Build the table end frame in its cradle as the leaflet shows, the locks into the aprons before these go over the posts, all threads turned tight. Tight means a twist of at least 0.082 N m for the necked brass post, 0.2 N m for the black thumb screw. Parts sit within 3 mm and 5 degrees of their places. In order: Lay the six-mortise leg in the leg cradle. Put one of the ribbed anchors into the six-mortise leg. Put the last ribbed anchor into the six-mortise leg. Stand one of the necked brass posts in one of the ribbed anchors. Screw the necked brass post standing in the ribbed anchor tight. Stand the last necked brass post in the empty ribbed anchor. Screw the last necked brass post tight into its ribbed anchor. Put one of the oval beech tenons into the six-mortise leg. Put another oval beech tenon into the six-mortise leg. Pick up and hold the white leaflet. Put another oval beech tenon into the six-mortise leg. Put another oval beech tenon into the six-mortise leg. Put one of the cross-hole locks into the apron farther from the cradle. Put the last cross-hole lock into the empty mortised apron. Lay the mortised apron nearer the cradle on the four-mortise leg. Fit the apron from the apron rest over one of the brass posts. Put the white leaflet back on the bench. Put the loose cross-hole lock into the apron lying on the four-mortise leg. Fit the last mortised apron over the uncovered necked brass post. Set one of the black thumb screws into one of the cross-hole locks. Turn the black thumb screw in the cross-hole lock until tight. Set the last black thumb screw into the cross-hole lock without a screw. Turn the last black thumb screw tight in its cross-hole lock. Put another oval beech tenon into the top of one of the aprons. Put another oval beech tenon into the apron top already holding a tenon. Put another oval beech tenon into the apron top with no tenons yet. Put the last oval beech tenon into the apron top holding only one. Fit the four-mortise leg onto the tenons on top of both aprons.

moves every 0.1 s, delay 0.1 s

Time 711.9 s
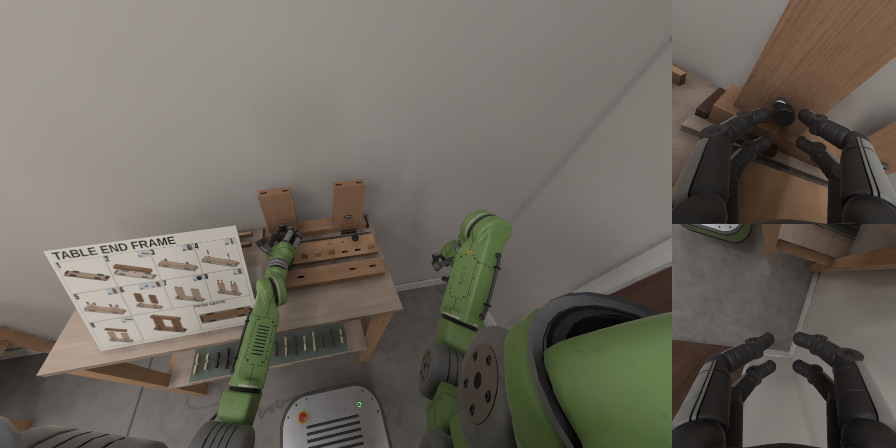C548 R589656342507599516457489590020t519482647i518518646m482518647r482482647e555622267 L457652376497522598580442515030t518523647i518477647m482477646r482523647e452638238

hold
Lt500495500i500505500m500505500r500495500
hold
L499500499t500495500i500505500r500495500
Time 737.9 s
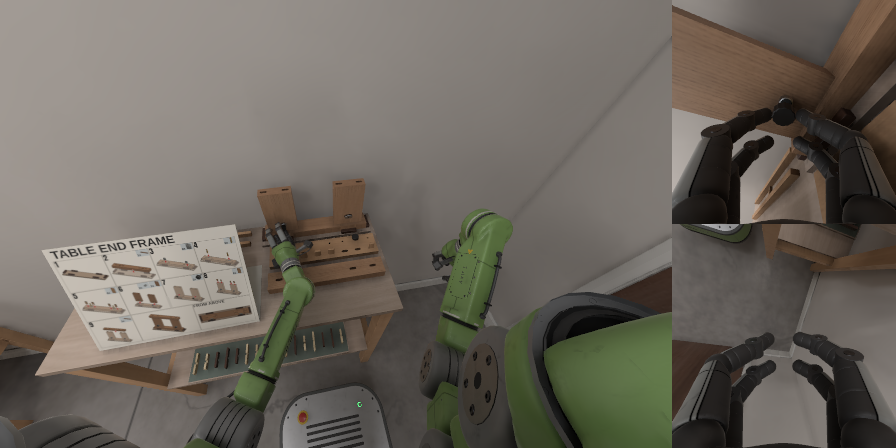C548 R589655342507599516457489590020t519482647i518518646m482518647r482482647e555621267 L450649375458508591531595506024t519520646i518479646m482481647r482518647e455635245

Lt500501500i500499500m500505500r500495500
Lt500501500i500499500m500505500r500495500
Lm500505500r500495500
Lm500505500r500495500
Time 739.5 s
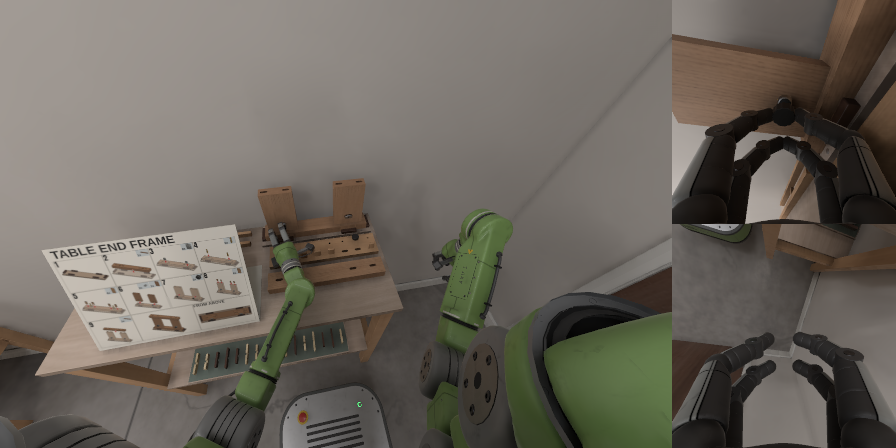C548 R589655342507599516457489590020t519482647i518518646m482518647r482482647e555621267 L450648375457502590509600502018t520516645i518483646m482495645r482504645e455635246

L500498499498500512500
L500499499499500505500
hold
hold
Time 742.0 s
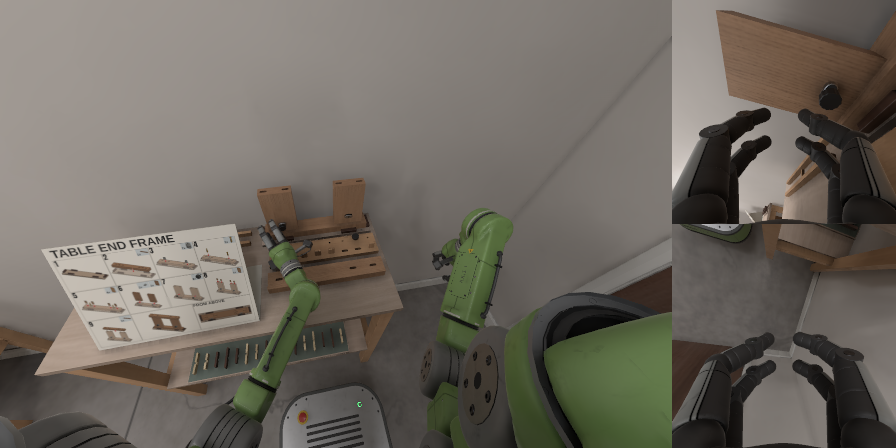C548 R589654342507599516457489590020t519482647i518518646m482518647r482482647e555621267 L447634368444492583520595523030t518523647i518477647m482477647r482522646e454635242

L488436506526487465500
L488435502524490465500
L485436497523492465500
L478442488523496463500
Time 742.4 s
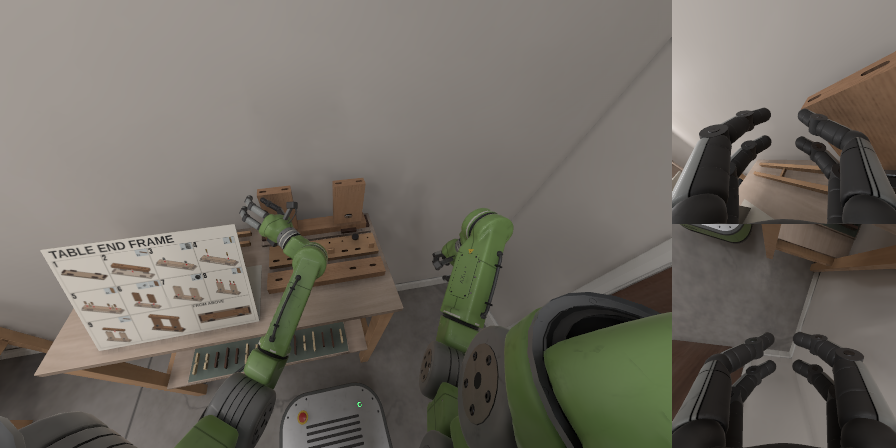C548 R589654342507599516457489590020t519482647i518518646m482518647r482482647e555621267 L441608369428497570554561558030t518523647i518477647m482477647r482522646e459631254

L470451479524499462500
L461463470525499462500
L455473464526498462500
L452483460526496464500
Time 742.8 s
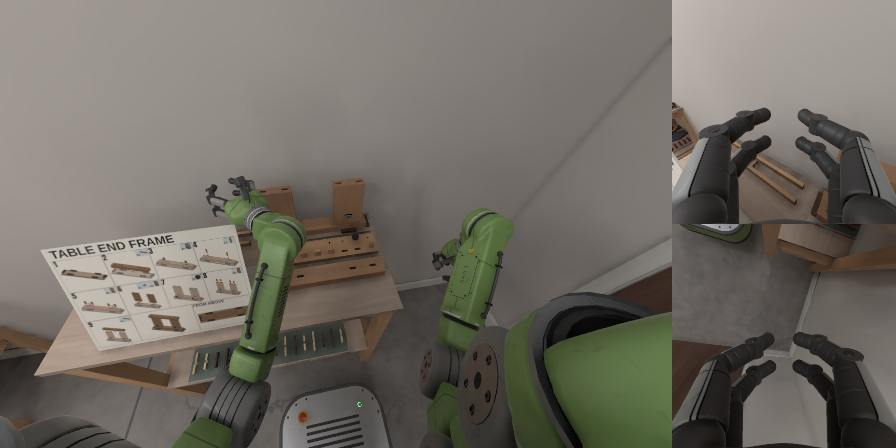C548 R589654342507599516457489590020t519482647i518518646m482518647r482482647e555621267 L428590360429511569570502571030t518523647i518477647m482477647r482522646e457627256

L452489457525495466500
L453494455523492468500
L453497454521491469500
L454501453518489472500
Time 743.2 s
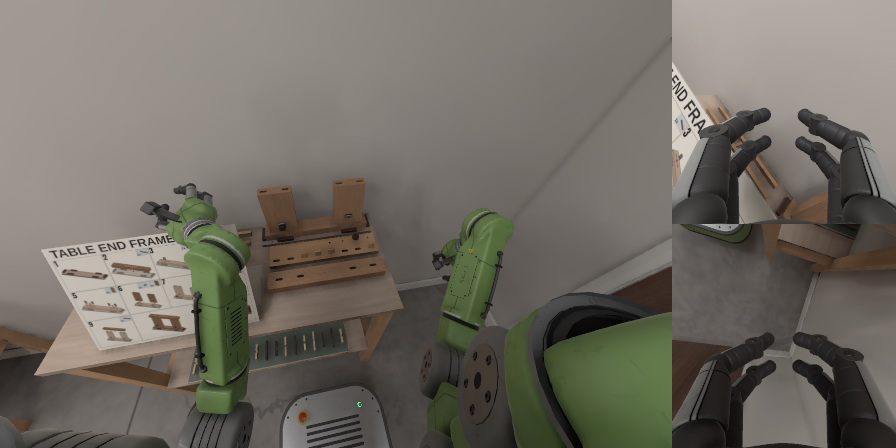C548 R589654342507599516457489590020t519482647i518518646m482518647r482482647e555621267 L409587342431520570552446566029t518523647i518477647m482477647r482522646e452629246

L454505453514488474500
L454508455510486477500
Re500499500 L453510456505486479500e495499500
L452514458499487483500
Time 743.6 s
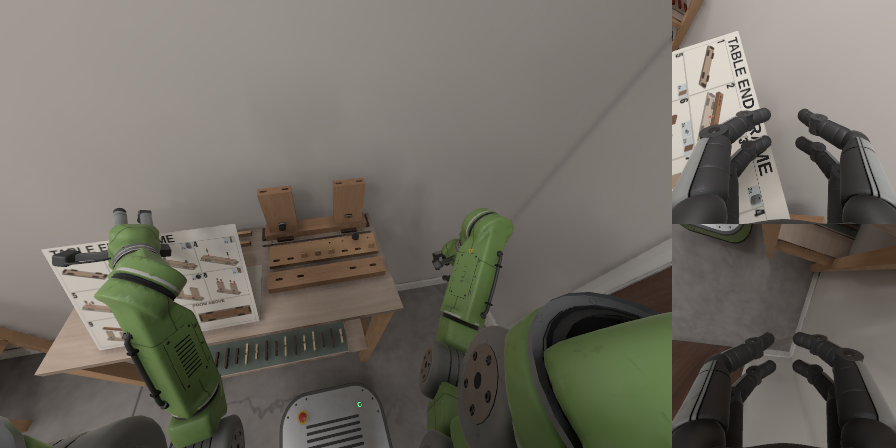C548 R589654342507599516457489590020t519482647i518518646m482518647r482482647e555621267 L391589324430532564517421559029t518523647i518477647m482477647r482522646e450630239

L450515461493489486500
L449516463487492489500
L448515463483496491500
L449512463479500494500
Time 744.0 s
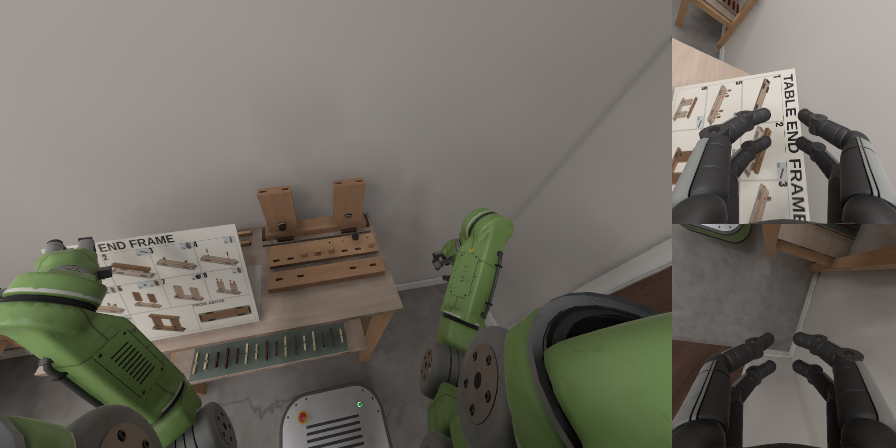C548 R589654342507599516457489590020t519482647i518518646m482518647r482482647e555620267 L370596307431552550494427568029t518523647i518477647m482477647r482522646e446626242

L452509463477504495500
L463504469479506497500
L475501477484506498500
L488500488491504499500
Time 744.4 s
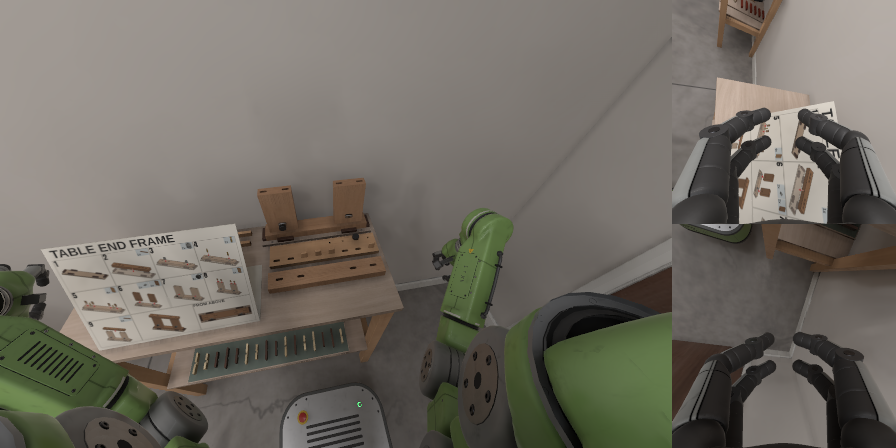C548 R589654342507599516457489590020t519482647i518518646m482518647r482482647e555620267 L354600293437569537495449586029t518523647i518477647m482477647r482522646e436617245

L496499495
hold
hold
hold
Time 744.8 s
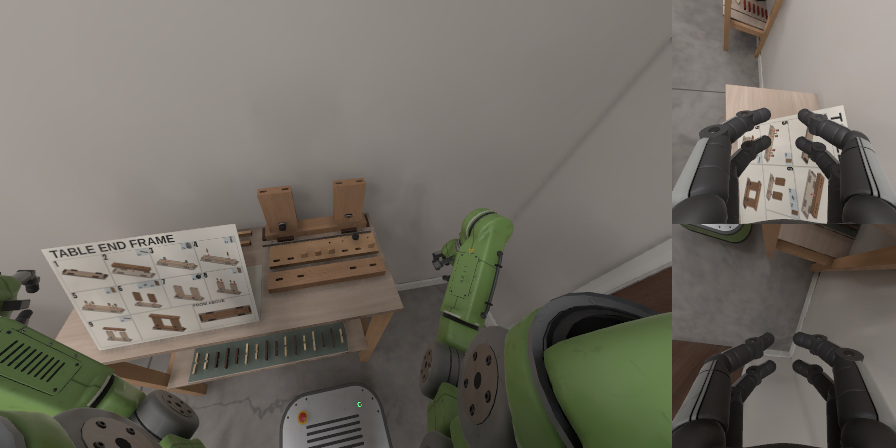C548 R589654342507599516457489590020t519482647i518518646m482518647r482482647e555620267 L351600291439571535496454588029t518523647i518477647m482477647r482522646e433614245

hold
B501497500
B504486500
B509471500
B513458500
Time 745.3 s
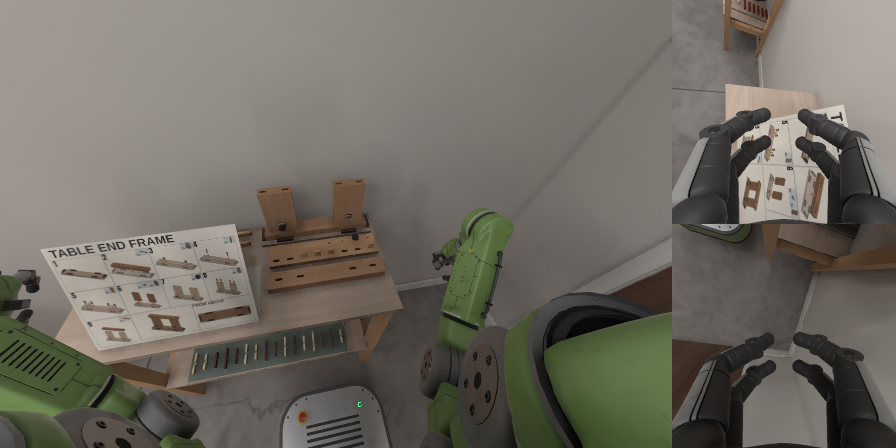C548 R589654342507598516457489590020t519482647i518518646m482518647r482482647e557620268 L352600292439571535496453588029t518523647i518477647m482477647r482522646e435614246

B516448500
B518443500
B518443500
B516450499
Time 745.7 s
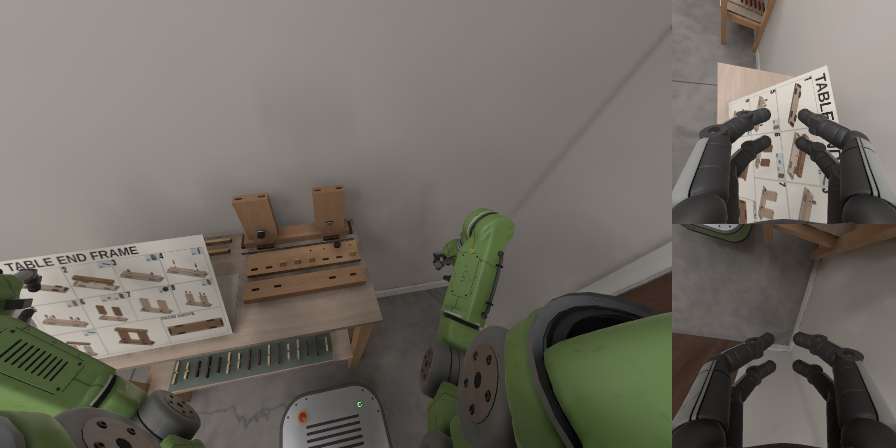C548 R589654342507599516457489590020t519482647i518518646m482518647r482482647e555620267 L352599292439571535497454588029t518523647i518477647m482477647r482522646e433614245

L495502497500500500500 B512460499
L495502496 B508474500
B503488500
hold
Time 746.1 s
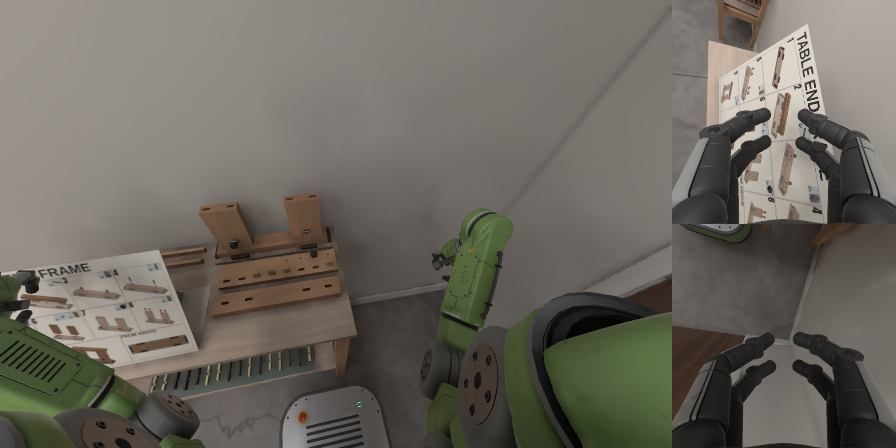C549 R588655341506599515457489590020t519482647i518518646m482518647r482482647e553620265 L350599291438571534497454589029t518523647i518477647m482477647r482522646e431614244

hold
hold
hold
L504498501
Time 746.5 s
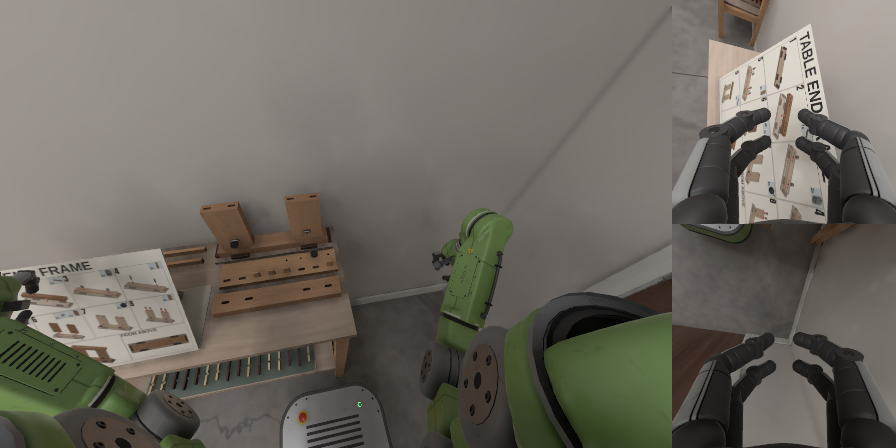C548 R589654342507598516457489590020t519482647i518518646m482518647r482482647e556620267 L352600292439571535496454589029t518523647i518477647m482477647r482522646e434614246

hold
hold
hold
hold
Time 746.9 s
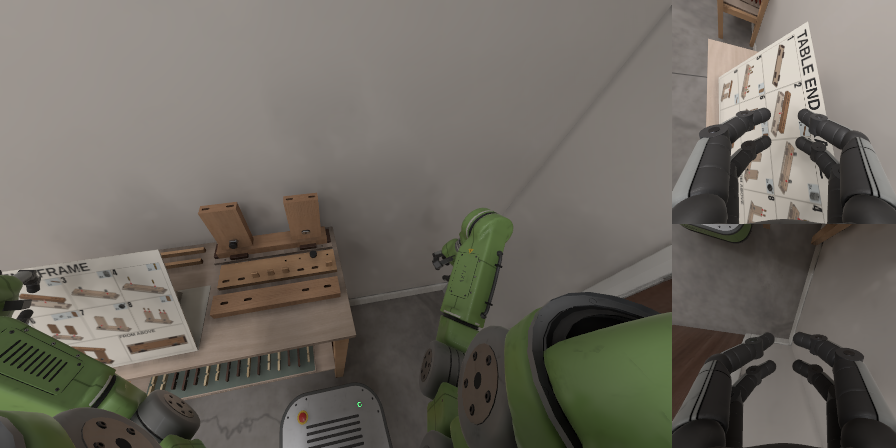C548 R589654342507599516457489590020t519482647i518518646m482518647r482482647e555620267 L351600291438571535497454589029t518523647i518477647m482477647r482522646e433614245

hold
R490494504499497500500t500495500i500504500m500505500r500495500
R478490510498494499500
R462491516497489498500i500504500r500496500
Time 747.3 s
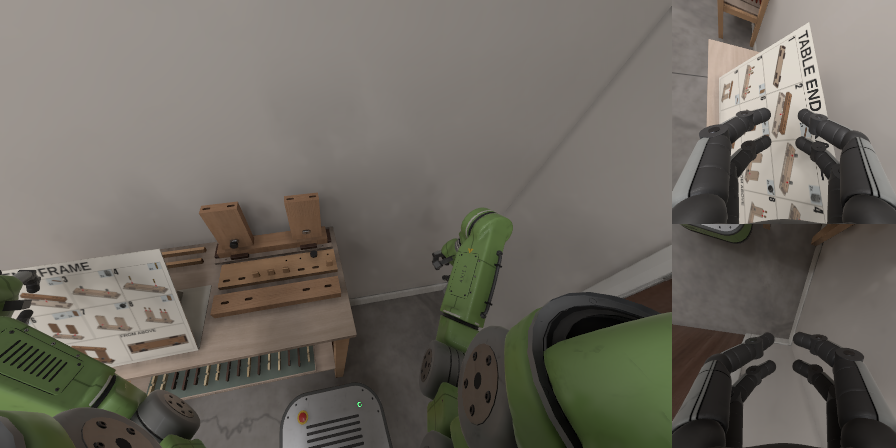C548 R587654343507599515456489589021t519481647i518519646m482518647r482481647e555620267 L351600292438571535497454589029t518523647i518477647m482477647r482522646e433614245

R451495520497485498500
R444497521499482498500
R442498520500480499500
R441498518501479500500
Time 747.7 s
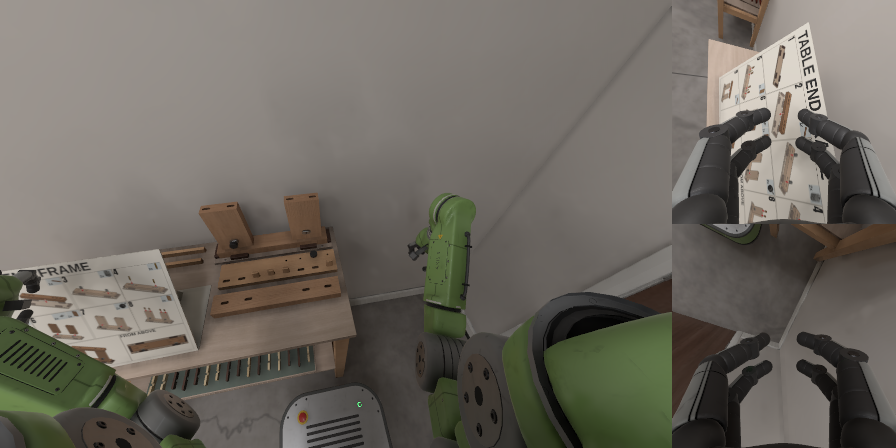C548 R569651350508599513439494579029t519477647i518522646m482522647r482478647e552618272 L351600292438571535497454589029t518523647i518477647m482477647r482522646e433614245

R442496516501479502500
R441495512502479503500
R441495509502479504500e489496510
R440495506501479505500e488496510
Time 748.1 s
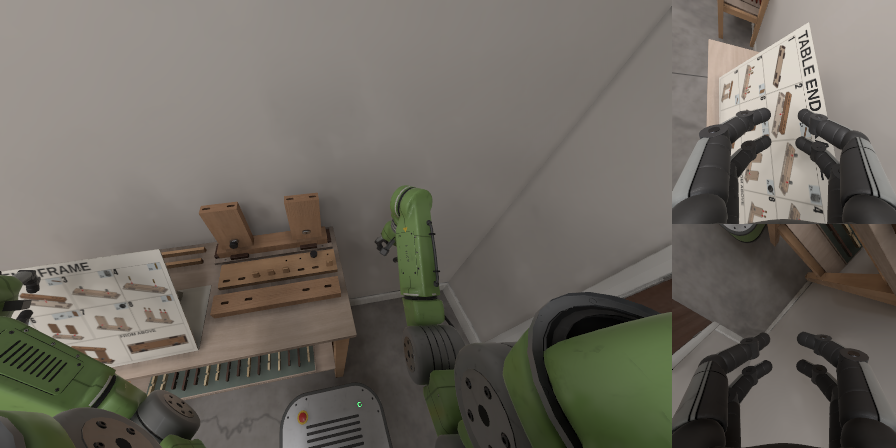C548 R544650357503599515419493558029t519477647i518523646m482523647r482477647e547617276 L351600291438571535497454589029t518523647i518477647m482477647r482522646e433614245

R440495505501479505500e487496512
R439497503501479503500e484497512
R439497502501479501500e482496513
R439497502502478499500e479496513
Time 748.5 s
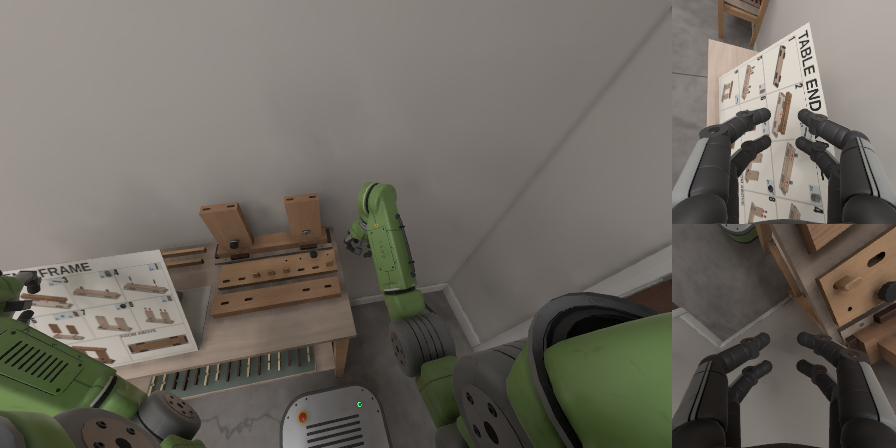C548 R519649359494599516406489532029t519477647i518523646m482523647r482477647e541616280 L351600291438571535497454589029t518523647i518477647m482477647r482522646e434614245

R439497503504478497500e476495513
R441498505507477495500e475495511
R445499507508477495500
R459504507508482496500
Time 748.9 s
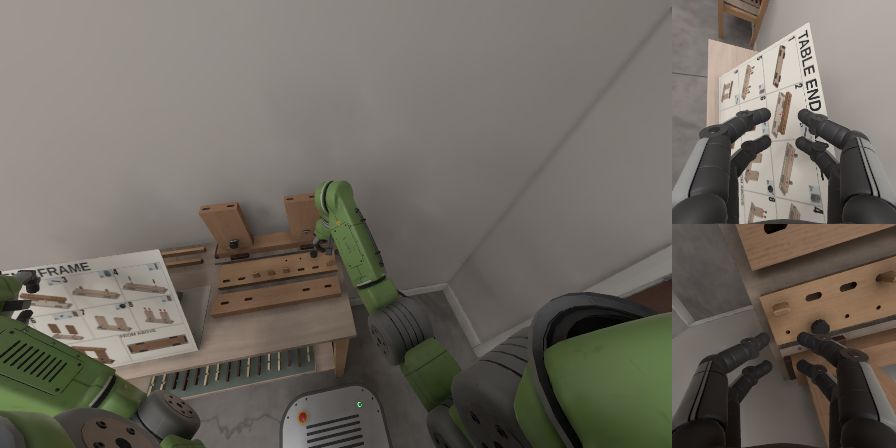C548 R494648360494598518400494501029t519477647i518523646m482523647r482477647e532613285 L352600291438571535497454589029t518523647i518477647m482477647r482522646e433614245

R475507506506489498500
R490506503504494499500
hold
hold
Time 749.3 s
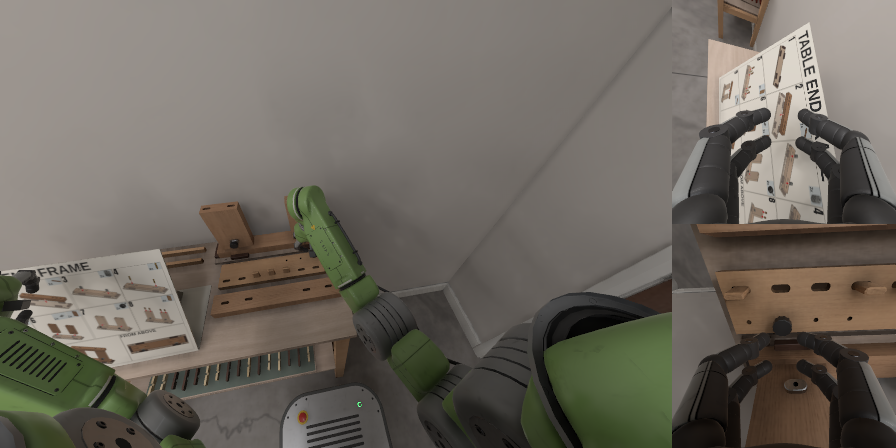C548 R481650363496597525402500482029t519477647i518523646m482523647r482477647e526613287 L352600291438571535497454589029t518523647i518477647m482477647r482522646e434614245

hold
hold
hold
R502500500
R503500500
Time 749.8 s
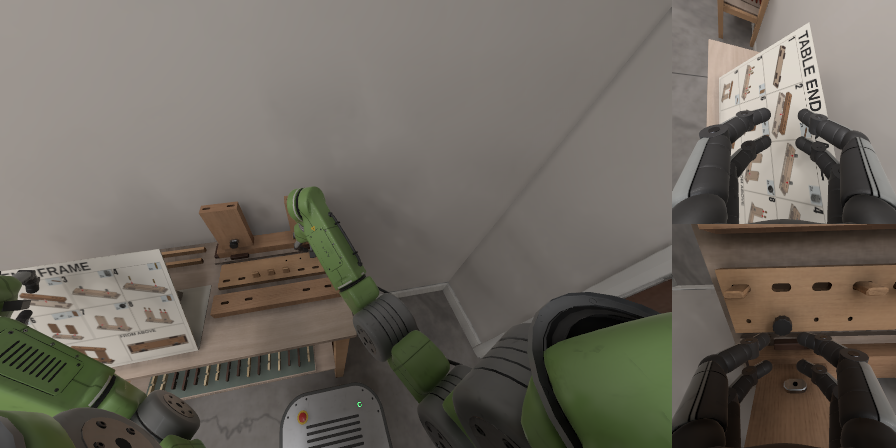C548 R481650363495597525402500481029t519477647i518523646m482523647r482477647e526613287 L352600291438571535497454589029t518523647i518477647m482477647r482522646e434614245

hold
hold
hold
R501507499e501498498 Le504496499
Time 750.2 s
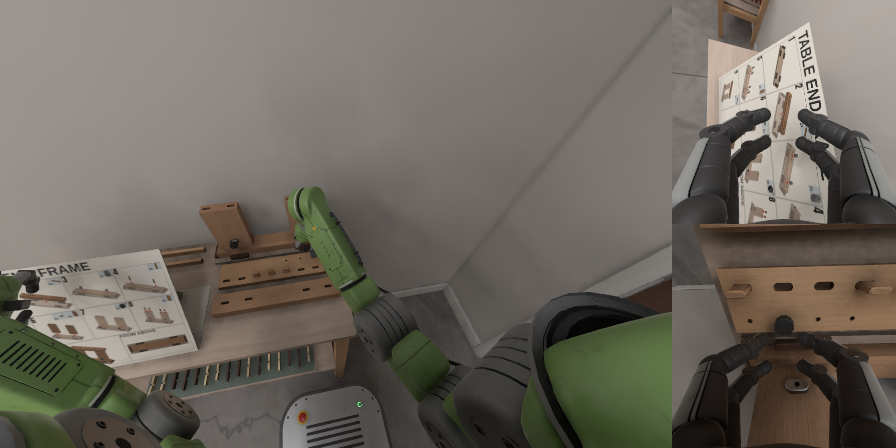C548 R482650363495597525402500481029t519477647i518523646m482523647r482477647e526614287 L352600291438571535497454589029t518523647i518477647m482477647r482522646e433614245

R500514498e502502497 Le504495498
R501516498500501500500
R501513498
R501507499
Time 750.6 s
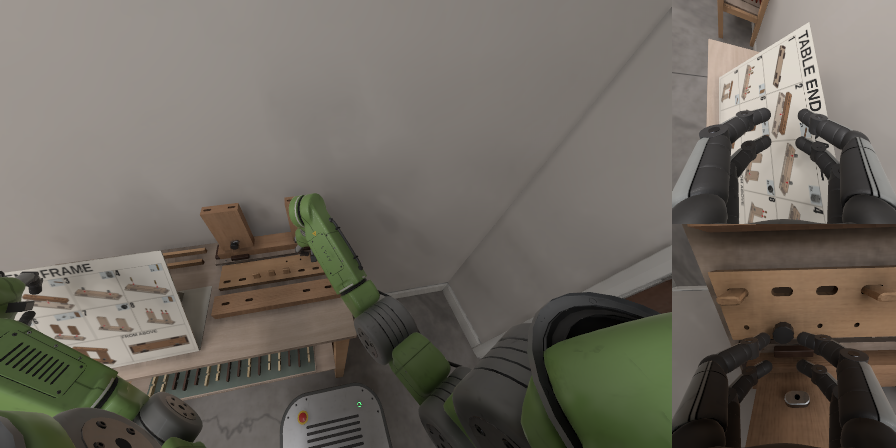C548 R482656363495597525402500482029t519477647i518523646m482523647r482477647e527616286 L352601291439571535497454589029t518523647i518477647m482477647r482522646e435614245

hold
hold
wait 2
Rt500504500i500498500m500497500r500503500
Rt500506500i500495500m500495500r500505500
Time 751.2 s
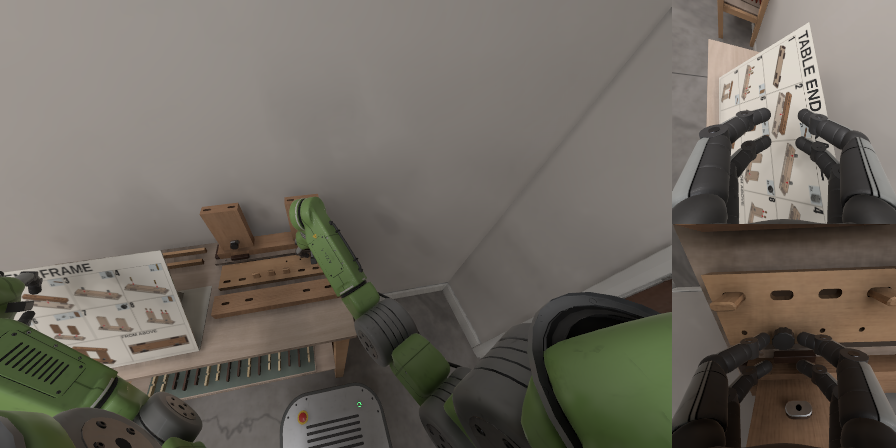C548 R482658363495597525402500482029t519477647i518523646m482523647r482477647e527617285 L352601291438571535497454589029t518523647i518477647m482477647r482522646e435614245

Rt500506500r500505500
Rt500506500i500495500m500495500r500505500
Rt500501499i500501500m500495500r500505500
Rm500495500r500505500
